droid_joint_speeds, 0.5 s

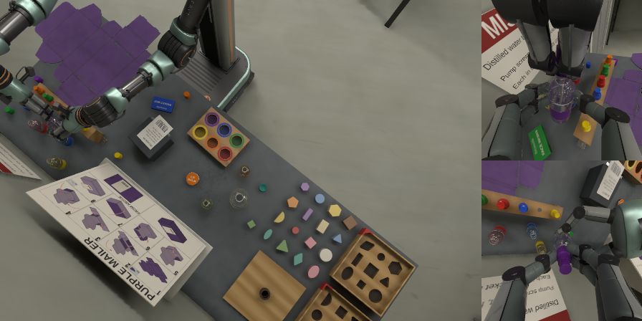R joints 63 -16 43 14 -94 -88, 693 13 273, 11 40 -91, -27 89 36, 12, tips 0 -14 144, 12 15 146, -12 16 146. L joints 31 -6 77 37 -71 19, 696 43 225, 52 -65 -56, -85 -44 -29, 30, tips 0 24 144, 12 -24 146, -12 -24 146. Torso joints 843. Base. Camera 562 696 1303, -13 -10 -99, -62 78 0

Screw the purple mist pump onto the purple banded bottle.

[0.04, 0.00, -0.11, 0.02, 0.05, -1.13, 1.00, 0.000, 0.000, 0.000, 0.000, 0.000, 0.000, 0.000, 0.000, 0.000, 0.00, 0.00, 0.00, 0.00, 0.00, 0.00, 0.88, 0.000, 0.000, 0.000, 0.000, 0.000, 0.000, 0.000, 0.000, 0.000, 0.000, 0.000, 0.000, 0.000]
